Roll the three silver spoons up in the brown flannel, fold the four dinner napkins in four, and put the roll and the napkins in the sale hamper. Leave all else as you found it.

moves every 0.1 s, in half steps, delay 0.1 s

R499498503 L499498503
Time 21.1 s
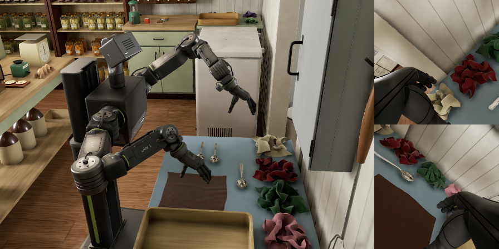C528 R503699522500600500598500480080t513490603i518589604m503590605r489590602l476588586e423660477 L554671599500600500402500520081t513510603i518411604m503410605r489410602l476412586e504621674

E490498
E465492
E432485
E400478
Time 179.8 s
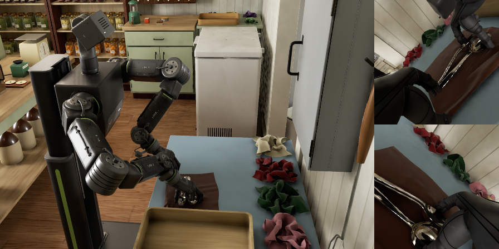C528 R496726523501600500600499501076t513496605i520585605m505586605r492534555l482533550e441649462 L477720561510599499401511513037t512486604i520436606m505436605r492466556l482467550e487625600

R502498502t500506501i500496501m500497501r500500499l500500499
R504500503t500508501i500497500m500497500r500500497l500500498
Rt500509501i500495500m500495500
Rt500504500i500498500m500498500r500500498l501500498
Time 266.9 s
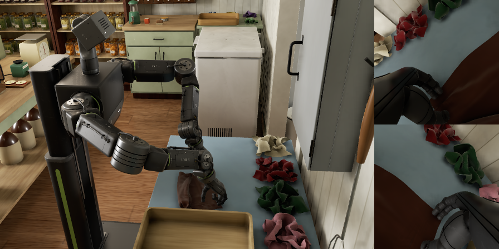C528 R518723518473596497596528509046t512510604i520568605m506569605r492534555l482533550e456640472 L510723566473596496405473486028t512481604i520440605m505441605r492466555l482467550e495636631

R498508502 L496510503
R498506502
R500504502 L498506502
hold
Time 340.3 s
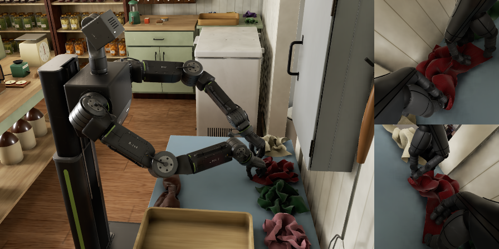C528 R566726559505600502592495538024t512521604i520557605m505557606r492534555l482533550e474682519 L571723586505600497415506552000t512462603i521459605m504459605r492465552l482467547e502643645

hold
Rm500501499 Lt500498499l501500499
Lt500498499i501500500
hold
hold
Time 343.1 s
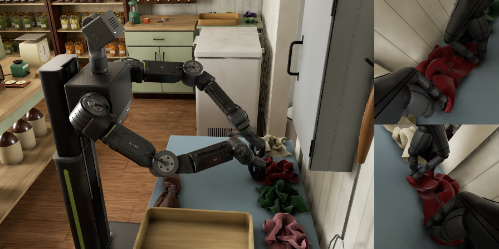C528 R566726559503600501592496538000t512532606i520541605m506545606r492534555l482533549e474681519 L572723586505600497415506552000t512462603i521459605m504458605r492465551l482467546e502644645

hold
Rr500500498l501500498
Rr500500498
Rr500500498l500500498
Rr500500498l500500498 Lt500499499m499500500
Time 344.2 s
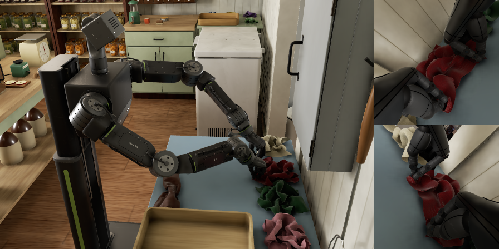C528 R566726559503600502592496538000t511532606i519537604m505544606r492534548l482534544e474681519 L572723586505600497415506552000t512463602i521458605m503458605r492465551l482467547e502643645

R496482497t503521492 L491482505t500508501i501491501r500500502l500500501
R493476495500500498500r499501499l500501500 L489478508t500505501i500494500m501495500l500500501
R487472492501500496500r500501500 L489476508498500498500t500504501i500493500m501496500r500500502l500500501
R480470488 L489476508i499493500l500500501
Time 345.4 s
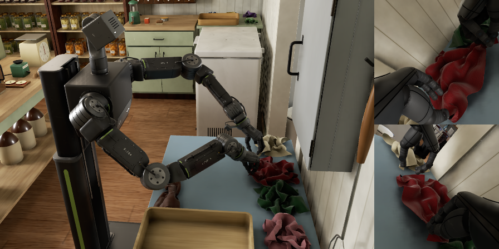C528 R558715554511599504592488538000t511536605i519538604m503544606r491536547l482535543e467686507 L569714589507600496415508552025t513479605i520442605m505442606r492466556l482467550e501638653

hold
hold
hold
hold
hold
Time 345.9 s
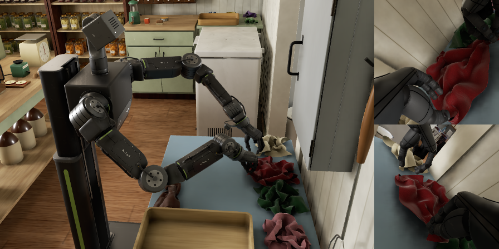C528 R557714553512599505592487538000t511536605i519538604m503544606r491536547l482535543e466687506 L568714589507600496415508552026t513480605i520442605m505441605r492466556l482467550e501638653

hold
R500498500
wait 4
R492496497500500498500 L494498501498502500500
R483494496 L490496501t500499500
R473490491501498496500 L486494502
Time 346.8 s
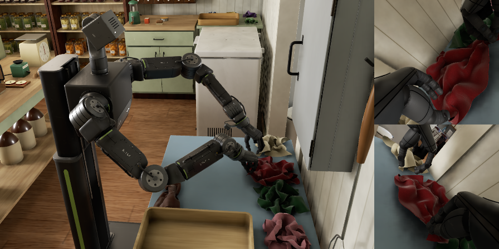C528 R557714553512599505592487538000t511536605i519538604m503544606r491536547l482535543e466687506 L568714589507600496415508552026t513480605i520442605m505441605r492466556l482467550e501638654

R464486491 L482492500500502498500
R458484487501498496500 L478492501500504498500
R452482486501498496500 L476492503
R448482485503498496500 L474492505500504500500
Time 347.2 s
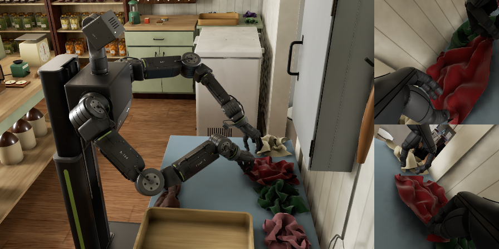C528 R553713552514599506591485539000t511536605i519538604m503544606r491536547l482535543e462689503 L566713590508600495416509553026t513480605i520442605m505441605r492466556l482467550e500637656

R446480485503498496500 L472492504500506500500
R444480485503498496500 L470492504e496488515
R441478483503498496500 L470492504500506500500
R441480483501498496500 L470492504
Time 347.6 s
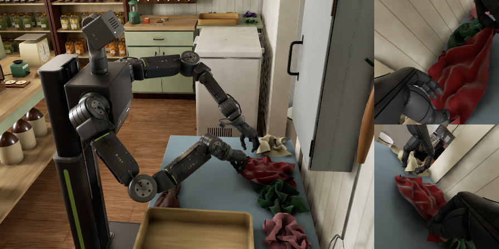C528 R545710549517598507590481539000t511536605i519538604m503544606r491536547l482535543e457691497 L563712590508600495417509555026t513480605i520442605m505441605r492466556l482467550e499636659

R441480483501498494500 L470492504500506500500i500501500m500501500
R446480485501498494500 L472492504
R448482487 L474492503500504500500
R454482488501498496500 L476492503500504500500
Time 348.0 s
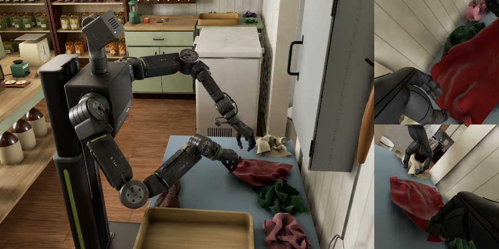C528 R537707547520598508589478540000t511536605i519538604m503544606r491536547l482535543e450693492 L559711591508600495418509557025t513480605i520442605m505442605r492466556l482467550e498635662

R458484487502498498500 L478494503500504500500
R464488491502498498500 L482496502
R473490491502498498500 L486496502
L490496501
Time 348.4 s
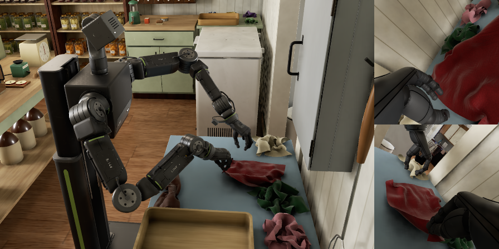C528 R531704545522597509588476540000t511536605i519538604m503544606r491536547l482535543e445693488 L556710591508600495420509559025t513480605i520442605m505442605r492466556l482467550e497635664

R490496497
hold
hold
hold
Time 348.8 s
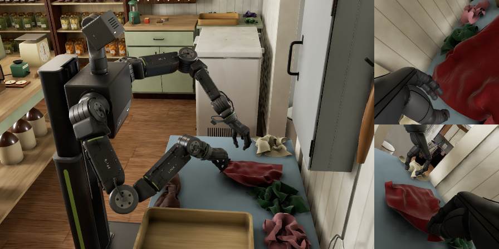C528 R529704544522597510588475541000t511536605i519538604m503544606r491536547l482535543e443693486 L555710591507600494420509559025t513480605i520442605m505442605r492466556l482467550e497634665

L490508497500506502500
L479516495502510502500
L468526490503516504500
L460532487503518504500
L458536485503520506500
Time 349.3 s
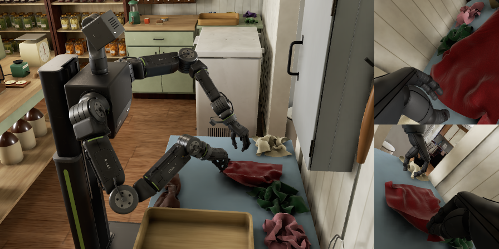C528 R528704544522597510588476541000t511536605i519538604m503544606r491536547l482535543e443693486 L553712591506600495422508562025t513480605i520442605m505442605r492466556l482467550e497635664

L457538483505520505500
L464538487504518503500
L470536488504514503500
L479532493
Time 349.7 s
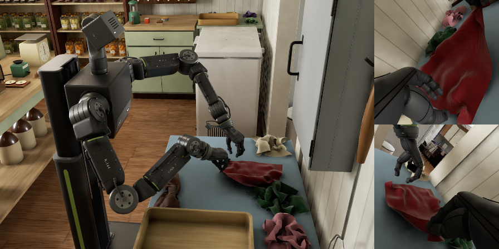C528 R528704544522597510588476541000t511536605i519538604m503544606r491536547l482535543e443693486 L547718589503600496429505570025t513480605i520442605m505442605r492466556l482467550e497637663

L485528496
L492526497500502502500
L494524497
L496522499502500502500
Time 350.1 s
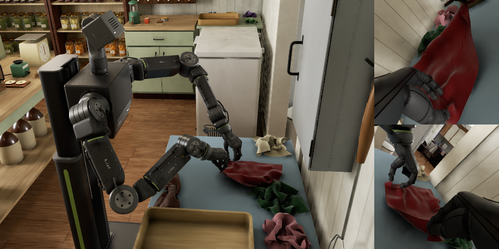C528 R528704544522597510588475541000t511536605i519538604m503544606r491536547l482535543e443693486 L544722588502600498431503573025t513480605i520442605m505442605r492466556l482467550e498639662

L496518499
L496514499e506504485
L496512499e503502492
hold
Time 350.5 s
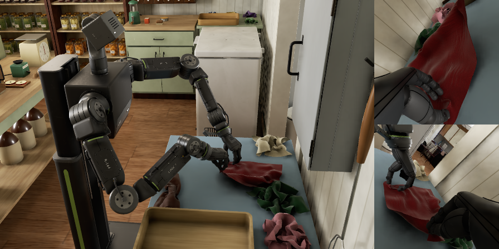C528 R528704544522597510588475541000t511536605i519538604m503544606r491536547l482535543e443693486 L544726587501600498431502573025t513480605i520442605m505442605r492466556l482467550e498641661

hold
Lt500499499
hold
hold
hold
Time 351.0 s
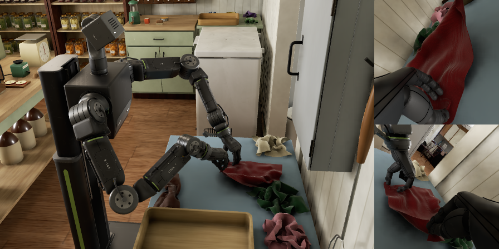C528 R528704544522597510588475541000t511536605i519538604m503544606r491536547l482535543e443693486 L544726587501600499431502573025t512480604i520442605m505442605r492466556l482467550e498641660

hold
Lt501499500
L498504500
Lt501498501
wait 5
Lt501495500i500502500m500502500
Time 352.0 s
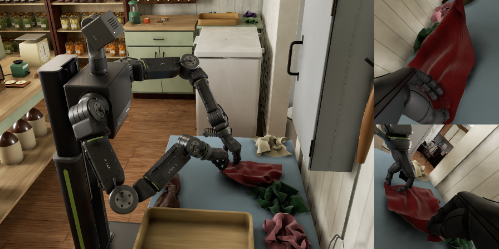C528 R528704544522597510588475541000t511536605i519538604m503544606r491536547l482535543e443693486 L544726587501600499431502573024t512479605i520442605m505442605r492466556l482467550e498641660

Lt501493500i500505500m500505500
Li500505500
Lt501493499i500505500m500505500
L500506502t501493499i500505500m500505500
Lt500493499i500505500m500505500
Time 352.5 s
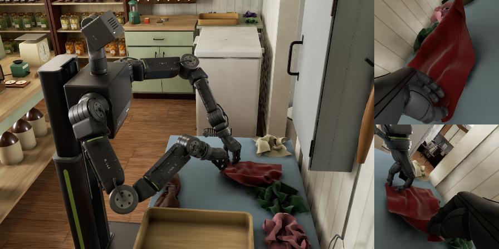C528 R528704544522597510588475541000t511536605i519538604m503544606r491536547l482535543e443693486 L543726587501600499431502573013t512474605i520448606m505448605r492466556l482467550e498641660

Li500506500m500505500
Lt500495500i500507500m500505500
Lt501495500i499502499m500505500
L496506503m500505500
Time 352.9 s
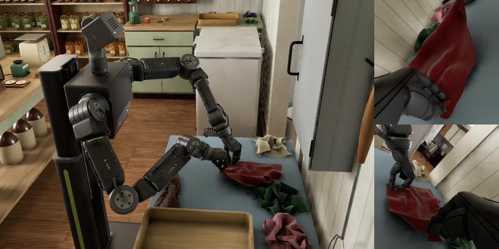C528 R528704544522597510588475541000t511536605i519538604m503544606r491536547l482535543e443693486 L544726587501600498431502573003t512468605i521452607m505454605r492466556l482467550e498641660

Lt500495500m500505500
Lt500494500m500505500
Lm500505500
Lt501494499i500502500m500502499
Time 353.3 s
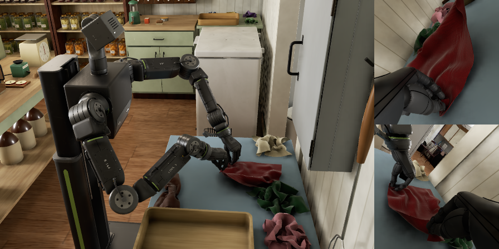C528 R528704544522597510588475541000t511536605i519538604m503544606r491536547l482535543e443693486 L544726587501600498431502573000t512465606i520451605m505458606r492466556l482467550e498641660

Lt501489497i499506499m499506497r500500499l500500499
Lt501485495i499509498m499507496r500500497l500500498
Lt502484494m499508496
Lt502483494i499509497l500500498
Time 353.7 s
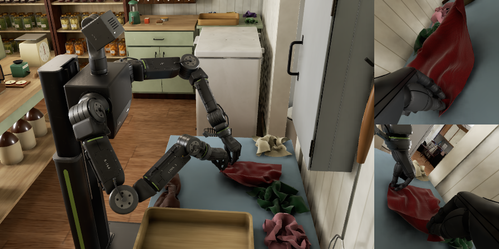C528 R528704544522597510588475541000t511536605i519538604m503544606r491536547l482535543e443693486 L544726587501600498431502573000t512465606i520451606m505459606r492466554l482467549e498641660

Lm499508496r500500498l500500498
Lr500500498
Lr500500498l501500498
Lr500500498
Lr500500498l500500498
Lt501481494i497509497m498508496r500500498
L496502503t501479492i497510496m498509495r500499498l500500498
L496500503i497511496l500499499
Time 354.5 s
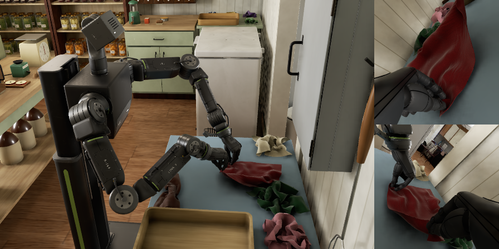C528 R528704544522597510588475541000t511536605i519538604m503544606r491536547l482535543e443693486 L544726587501600498431502573000t513465606i521452606m506460606r492467550l482467545e498641660

L498494502t502479492l500499499
L498486502r499499499
L496476503498500498500l500499499
L494468503t502485494
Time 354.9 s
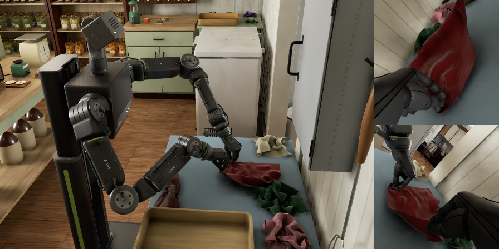C528 R529704544522597510588476541000t511536605i519538604m503544606r491536547l482535543e443693486 L544726587501600498431502573000t512459604i521452606m503464604r492466548l482466543e498640660

L490456503493500493500t502491496r500499499
L488448504491500491500
L484440504486500488500r500499499
L483436506484500486500t501507502i500499500m502494502r500499500
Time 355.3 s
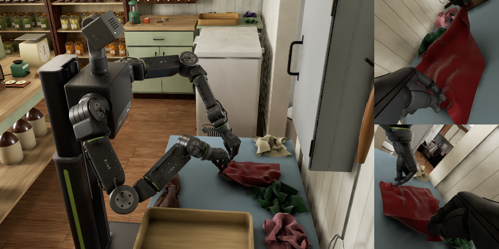C528 R528704544522597510588475541000t511536605i519538604m503544606r491536547l482535543e443693486 L543720588504600496431505572000t512453602i520456605m504466602r492465547l482465543e497639664

L483436506484500484500t501510502m502492502r500501503l501501503
L483438506484500484500i499500500m501492503r500501505l501502505
L484446504486500486500t500498498i498507498m500497501r500501503l500501503
L486454504489500489500t499503501i499504499m501495503r500499499l500500499
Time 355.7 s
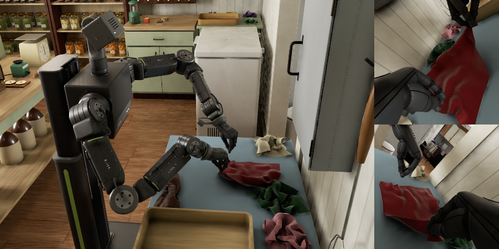C528 R528704544522597510588475541000t511536605i519538604m503544606r491536547l482535543e443693486 L541711588511599488432516571000t514456602i521453606m504465601r492465550l482466545e492639672

L490470501491500493500t499503501m500495503r500500499l500499499
hold
Li500502500l500500501
Lr500500501
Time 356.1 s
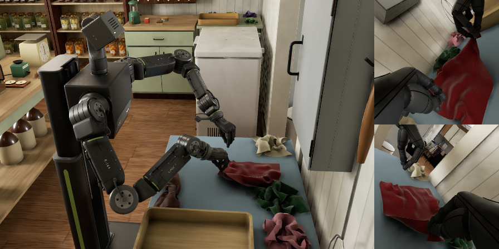C528 R528704544522597510588475541000t511536605i519538604m503544606r491536547l482535543e443693486 L540705588516597483433523570000t513456602i521454606m504466601r492465550l482466545e489640677

L498498500t499504501m500495504
Lt498504500
hold
L498506498504506501500t498506501i500500499m499492504r500500501l501500501
L499516496506514503500t498508502i500499500m499490504r500500502l501501502
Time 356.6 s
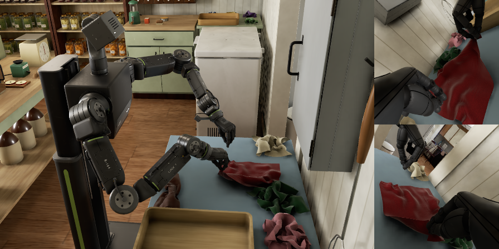C528 R528704544522597510588475541000t511536605i519538604m503544606r491536547l482535543e443693486 L540705589516597482433524570000t514457601i521455606m504467601r492465551l482466546e489640677

L499526494509522505500t498516502i500493500m499483504r500500503l500501503e526462464
Re498496502 L501534492511528507500t497512503i501497501m499488505r500500502l500501502e532448449
L501540492513532508500t498514501i500493500m500488502r500500502e538434433
L501540492515532508500t499511501i499492500m501490501l500500501e541428414
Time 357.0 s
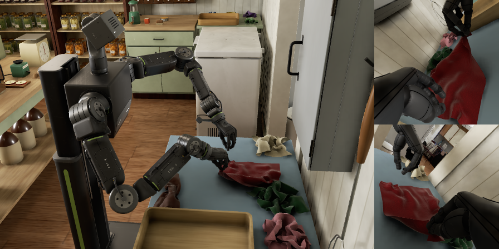C528 R528704544522597510588476541000t511536605i519538604m503544606r491536547l482535543e443693487 L540709588511598485441519579005t512469603i522450606m503453606r492465554l482467549e492636673

L504528497511524507500i499493499l500500501e530448434
L506514499t500505501i499496500r500501501e514482468
Lm501498500e499524506
L498502500502502500500t501500500e490556530
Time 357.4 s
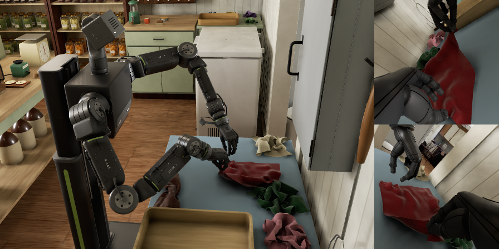C528 R529704544522597510588475541000t511536605i519538604m503544606r491536547l482535543e443693487 L540714587506599490451512586023t511479604i521443606m504444606r492466555l482467550e497628664

L496500501i499501499m501500499e483570537
Lt501499500e477580541
L498500502t501501500i500498499m500498499e478578533
L500512500504508501500t501503500i500496500m500496500e488562514
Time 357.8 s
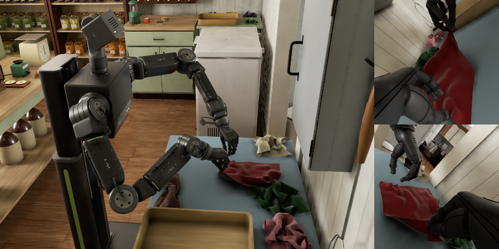C528 R528704544522597510588476541000t511536605i519538604m503544606r491536547l482535543e443693487 L540714587506599490451511587022t512478604i520444605m505444605r492466555l482467550e495637668

L502524498506514503500i500497500m500497500
L499534496509518505500t500506500i500494500m500494500
L499536494509516505500
L497534494506512503500
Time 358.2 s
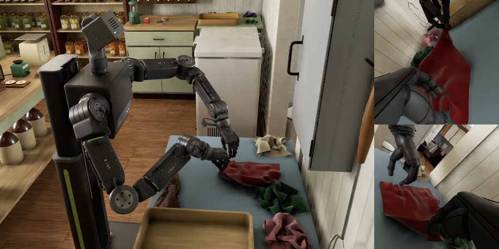C528 R528704544522597510588475541000t511536605i519538604m503544606r491536547l482535543e443693487 L540717587504600493457508590032t513483604i520438605m505439605r492466555l482467550e494645669

L497530496504506503500i500499500
L497528496504502501500
L498526498504500501500
L498526498
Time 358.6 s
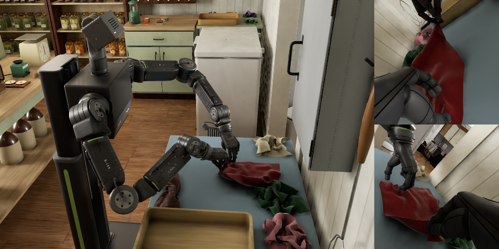C528 R528704544522597510588475541000t511536605i519538604m503544606r491536547l482535543e443693487 L540722586502600496460504592036t512485604i520436605m505436605r492466555l482467550e495648666

L498524498
L498518498502500500500
L498514498
hold
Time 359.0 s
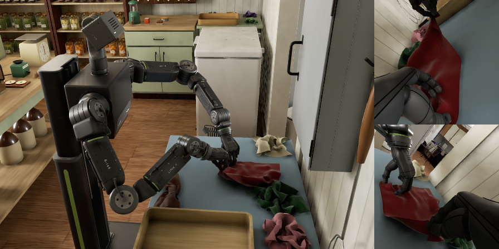C528 R528704544522597510588476541000t511536605i519538604m503544606r491536547l482535543e443693487 L540726586501600497460503592036t512485604i520436605m505436605r492466555l482467550e495650665

hold
hold
L498504500
hold
Lt501500501
Lt501499501
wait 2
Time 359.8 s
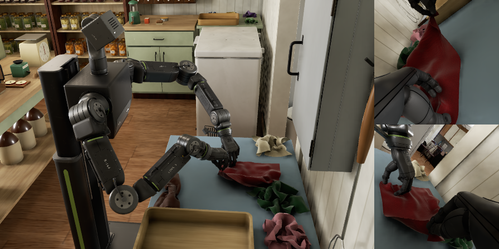C528 R528704544522597510588475541000t511536605i519538604m503544606r491536547l482535543e443693487 L540726586501600498460502592037t512485605i520436605m505436605r492466555l482467550e495650664

L498506500502500502500
L498506500506500503500
L498506500506500503500
Lt501499500
hold
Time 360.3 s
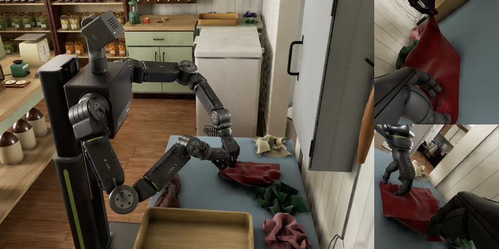C528 R528704544522597510588475541000t511536605i519538604m503544606r491536547l482535543e443693487 L540726586500600500460500592036t512485605i520436605m505436605r492466555l482467550e496649663

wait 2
Lt500494500i500504501m500504501
Li500504500
Li500505500m500505500
Lt500495500i500506500m500505500
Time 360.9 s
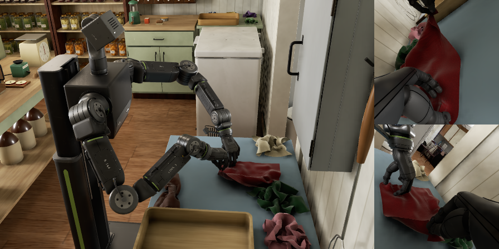C528 R528704544522597510588475541000t511536605i519538604m503544606r491536547l482535543e443693487 L540726586500600501460499592031t512482605i520438606m505439605r492466555l482467550e496649663

Lt500494500i500505500m500505500
Li500505500m500505500
Lt500494500i500506500m500505500
Lt500493500i500506500m500505500
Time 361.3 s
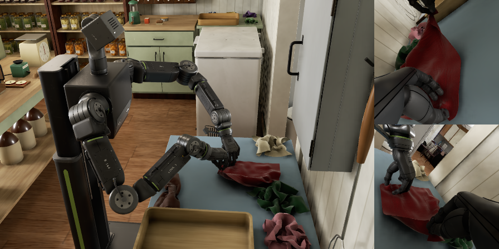C528 R528704544522597510588475541000t511536605i519538604m503544606r491536547l482535543e443693487 L540726586500600501460499592021t512478605i520444606m505444605r492466555l482467550e496649663

Lt500493499i500506500m500505500
Lt501492499i499507500m500505500
Lt501492499i499507500m500505500
Li500507500m500505500
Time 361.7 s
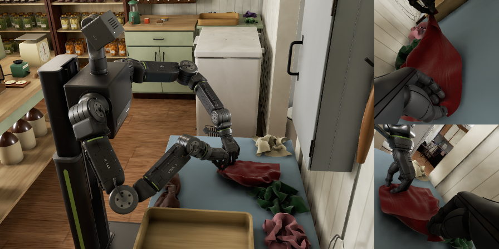C528 R528704544522597510588475541000t511536605i519538604m503544606r491536547l482535543e443693487 L540726586500600501460499592009t512472605i520450606m505450605r492466555l482467550e496649663

Lt500495500i500508499m500505500
Lt500495500i500508498m500506500
Lt500495500i499507498m500506500
Lt500493500m500501500
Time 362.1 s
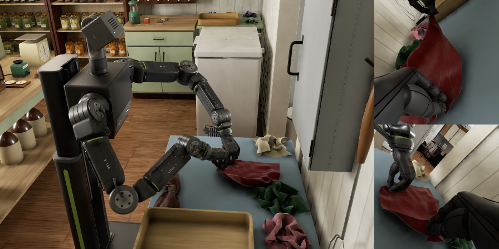C528 R528704544522597510588475541000t511536605i519538604m503544606r491536547l482535543e443693487 L540726586500600501460499592000t512467605i520458606m505455606r492466555l482467550e496649663

Li499501500m500502499
Lt501489497i499503499m500505498
Lt501484494i498507497m499509496r500500497l501500498
Lt501483494m499510496
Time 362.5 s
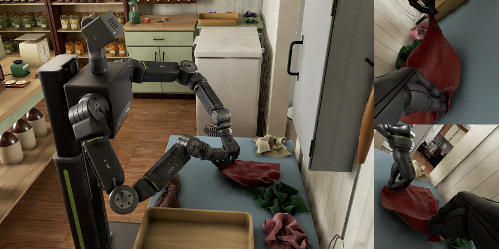C528 R528704544522597510588475541000t511536605i519538604m503544606r491536547l482535543e443693487 L540726586500600501460499592000t513466606i520460605m505456606r492466555l482467550e496649663

hold
Li497505498r500500498l501500498
Lr500500498
Lr500500498l500500498
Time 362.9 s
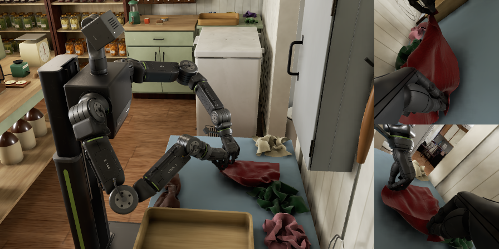C528 R528704544522597510588475541000t511536605i519538604m503544606r491536547l482535543e443693487 L540726586500600501460499592000t513466606i521462604m505457606r492466552l483467547e496649663

Lr500500498l500500498
Lr500500498
Lr500500498l500499498
L496504503t501481493i497506497m499510495
L496502503r499499499
L496496503l500499499
